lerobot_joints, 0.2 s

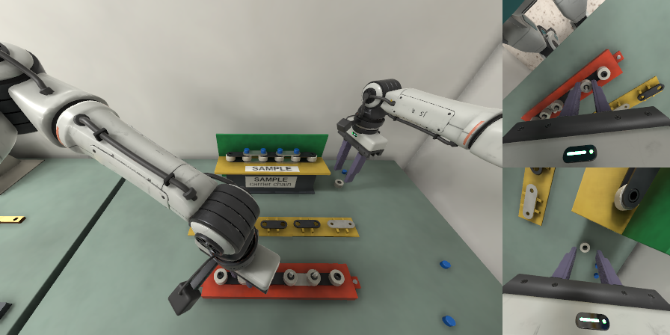R joints 91 24 -97 48 -85 86 -87, 623 -247 58, 0 0 -100, 94 35 0, 48. L joints 105 18 -110 131 86 -69 87, 287 40 43, 9 -4 -100, 41 91 0, 27. Torso joints 309. Base. Camera 153 9 484, 73 8 -68, 11 -99 0
{"right_j1.pos": 91.1, "right_j2.pos": 24.3, "right_j3.pos": -97.0, "right_j4.pos": 48.5, "right_j5.pos": -85.0, "right_j6.pos": 85.6, "right_j7.pos": -86.8, "right_grip.pos": 38, "left_j1.pos": 105.3, "left_j2.pos": 18.2, "left_j3.pos": -110.0, "left_j4.pos": 130.8, "left_j5.pos": 85.8, "left_j6.pos": -69.0, "left_j7.pos": 87.4, "left_grip.pos": 21, "t1.pos": 309.4, "forward.pos": 0.0, "left.pos": 0.0, "turn_left.pos": 0.0}

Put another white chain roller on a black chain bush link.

{"right_j1.pos": 91.1, "right_j2.pos": 24.3, "right_j3.pos": -97.0, "right_j4.pos": 48.5, "right_j5.pos": -85.0, "right_j6.pos": 85.6, "right_j7.pos": -86.8, "right_grip.pos": 38, "left_j1.pos": 104.7, "left_j2.pos": 18.0, "left_j3.pos": -110.6, "left_j4.pos": 130.7, "left_j5.pos": 84.8, "left_j6.pos": -68.7, "left_j7.pos": 87.8, "left_grip.pos": 12, "t1.pos": 309.4, "forward.pos": 0.0, "left.pos": 0.0, "turn_left.pos": 0.0}
